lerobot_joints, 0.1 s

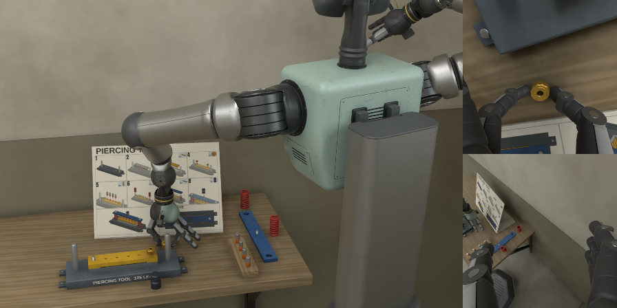R joints 56 132 -24 138 -34 31 -157, 411 -347 631, 71 34 -62, 52 -85 13, 126, tips 0 -75 145, 23 74 147, 0 74 147, -23 74 147. L joints 71 37 -110 73 -55 -6 0, 540 291 20, 1 0 -100, 59 80 1, 24, tips 0 22 146, 23 -101 131, 0 -20 147, -23 -101 131. Torso joints 904. Base. Camera -1102 933 1106, 81 -43 -41, -47 -88 1
{"right_j1.pos": 55.9, "right_j2.pos": 131.6, "right_j3.pos": -24.4, "right_j4.pos": 138.0, "right_j5.pos": -34.0, "right_j6.pos": 30.8, "right_j7.pos": -157.2, "right_grip.pos": 100, "right_thumb_x.pos": 0.0, "right_thumb_y.pos": -75.3, "right_thumb_z.pos": 145.1, "right_index_x.pos": 23.0, "right_index_y.pos": 73.6, "right_index_z.pos": 146.7, "right_middle_x.pos": 0.0, "right_middle_y.pos": 73.6, "right_middle_z.pos": 146.7, "right_ring_x.pos": -23.0, "right_ring_y.pos": 73.6, "right_ring_z.pos": 146.7, "left_j1.pos": 70.6, "left_j2.pos": 37.3, "left_j3.pos": -109.5, "left_j4.pos": 72.7, "left_j5.pos": -55.1, "left_j6.pos": -6.2, "left_j7.pos": -0.3, "left_grip.pos": 19, "left_thumb_x.pos": 0.0, "left_thumb_y.pos": 21.7, "left_thumb_z.pos": 145.6, "left_index_x.pos": 23.0, "left_index_y.pos": -100.5, "left_index_z.pos": 131.1, "left_middle_x.pos": 0.0, "left_middle_y.pos": -19.8, "left_middle_z.pos": 147.2, "left_ring_x.pos": -23.0, "left_ring_y.pos": -100.8, "left_ring_z.pos": 130.9, "t1.pos": 904.1, "forward.pos": 0.0, "left.pos": 0.0, "turn_left.pos": 0.0}

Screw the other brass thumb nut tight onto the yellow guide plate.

{"right_j1.pos": 55.9, "right_j2.pos": 131.6, "right_j3.pos": -24.4, "right_j4.pos": 138.0, "right_j5.pos": -34.0, "right_j6.pos": 30.8, "right_j7.pos": -157.2, "right_grip.pos": 100, "right_thumb_x.pos": 0.0, "right_thumb_y.pos": -75.3, "right_thumb_z.pos": 145.1, "right_index_x.pos": 23.0, "right_index_y.pos": 73.6, "right_index_z.pos": 146.8, "right_middle_x.pos": 0.0, "right_middle_y.pos": 73.6, "right_middle_z.pos": 146.8, "right_ring_x.pos": -23.0, "right_ring_y.pos": 73.6, "right_ring_z.pos": 146.8, "left_j1.pos": 70.6, "left_j2.pos": 37.4, "left_j3.pos": -109.5, "left_j4.pos": 72.8, "left_j5.pos": -55.1, "left_j6.pos": -6.3, "left_j7.pos": -0.3, "left_grip.pos": 5, "left_thumb_x.pos": 0.0, "left_thumb_y.pos": 6.1, "left_thumb_z.pos": 138.6, "left_index_x.pos": 23.0, "left_index_y.pos": -94.9, "left_index_z.pos": 135.7, "left_middle_x.pos": 0.0, "left_middle_y.pos": 4.2, "left_middle_z.pos": 136.2, "left_ring_x.pos": -23.0, "left_ring_y.pos": -94.7, "left_ring_z.pos": 136.0, "t1.pos": 904.1, "forward.pos": 0.0, "left.pos": -0.1, "turn_left.pos": 0.0}
